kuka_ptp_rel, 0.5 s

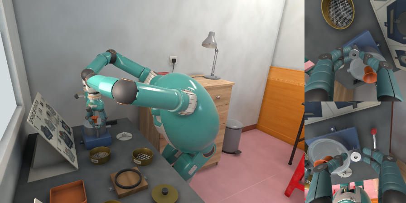R joints 146 56 -108 99 118 -73 155, 512 -94 907, 0 0 -100, -4 -100 0, 36, tips 0 -27 145, 12 26 147, -12 26 147. L joints 132 53 -86 101 -72 85 46, 489 54 907, 0 0 -100, 87 -48 0, 15, tips 0 16 144, 12 -17 146, -12 -16 146. Torso joints 354. Base. Camera 500 985 1348, -30 -90 -33, -95 31 2

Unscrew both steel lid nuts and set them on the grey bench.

R: GRIP(36.3)
L: PTP_REL {A1 4.63, A2 0.31, A3 -6.32, A4 0.27, A5 2.96, A6 -3.92, A7 58.20}
L: GRIP(0.6)
SET_base({forward 0.3, left 0.0, turn_left 0.00})
